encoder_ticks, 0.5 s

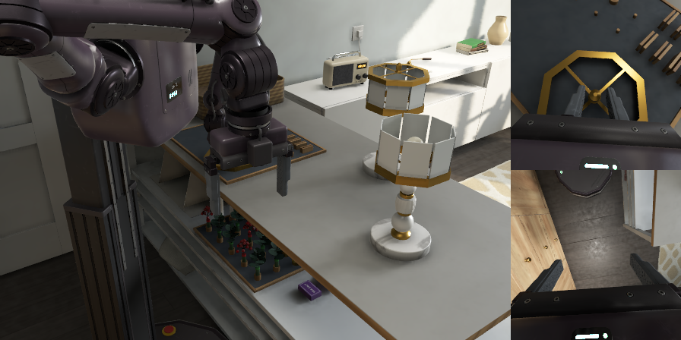R joints 160 53 -145 125 -76 33 -169, 384 -277 1161, 0 0 -100, 69 72 0, 110. L joints 36 92 -135 107 12 -55 -4, 22 584 784, -2 64 -77, 100 3 0, 34. Torso joints 806. Base. Camera 613 -943 1594, -27 83 -48, 95 31 -1
3864,2655,403,3470,1178,2426,122,110,2462,3092,509,3262,2184,1423,2008,34,806,0,0,2048

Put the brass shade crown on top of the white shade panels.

3864,2655,403,3470,1178,2426,122,110,2460,3093,508,3262,2185,1425,2007,0,806,0,0,2048
